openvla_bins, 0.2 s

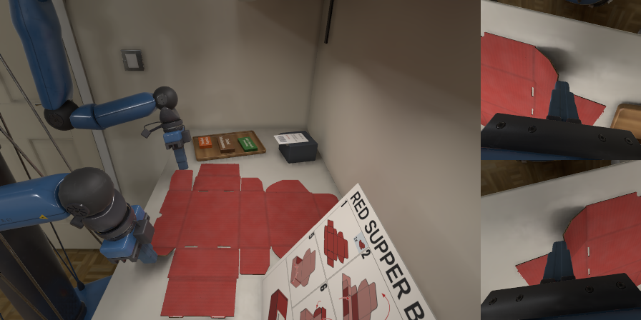R -196 207 563, 19 71 68, 1 -69 72, 0. L -191 19 881, 18 94 29, 1 -30 95, 0. Base. Camera 518, -1 -86 -51

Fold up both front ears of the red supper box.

128 126 128 132 128 129 0 128 127 126 124 128 128 0 128 128 128
